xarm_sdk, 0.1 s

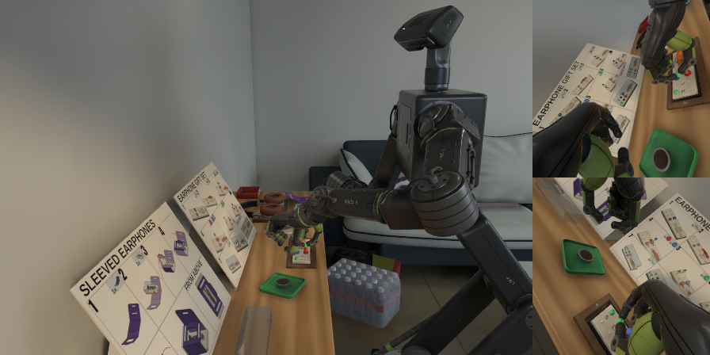R 387 59 45, 10 4 -99, 88 45 11, 0, tips 17 35 106, 19 56 108, 7 44 69, -9 41 61, -22 40 55. L 436 222 109, 34 0 -94, -62 75 -22, 7, tips 18 -31 107, 18 -63 108, 6 -43 74, -10 -40 66, -21 -40 59. Base. Camera 311 1217 567, 15 -96 -25, -99 -15 -3
right.set_servo_cartesian([386.6, 58.6, 44.8, 173.7, 0.7, 117.1])
right.set_gripper_position(0)
right.move_thumb(17.4, 35.3, 106.0)
right.move_index(18.6, 55.5, 107.7)
right.move_middle(6.6, 43.6, 68.5)
right.move_ring(-9.5, 40.8, 61.0)
right.move_little(-21.6, 40.1, 55.4)
left.set_servo_cartesian([436.2, 221.9, 109.2, -166.7, 14.8, -137.3])
left.set_gripper_position(60)
left.move_thumb(17.7, -31.3, 106.5)
left.move_index(18.0, -62.8, 108.1)
left.move_middle(6.5, -43.4, 74.2)
left.move_ring(-9.8, -40.1, 65.7)
left.move_little(-21.0, -39.5, 59.1)
base.move(0.0, 0.0, 0.0)

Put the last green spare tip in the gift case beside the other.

right.set_servo_cartesian([384.3, 75.9, 29.6, 175.7, 0.1, 115.6])
right.move_thumb(17.5, 36.8, 105.5)
right.move_index(18.7, 53.8, 106.9)
right.move_middle(6.5, 43.6, 68.4)
right.move_ring(-9.5, 40.9, 60.8)
right.move_little(-21.4, 40.1, 55.4)
left.set_servo_cartesian([436.4, 221.9, 109.2, -166.8, 14.9, -137.3])
left.set_gripper_position(57)
left.move_thumb(17.8, -31.4, 106.8)
left.move_middle(6.5, -43.5, 74.3)
left.move_ring(-9.9, -40.1, 65.3)
left.move_little(-20.8, -39.5, 59.2)
base.move(0.1, 0.0, 0.0)
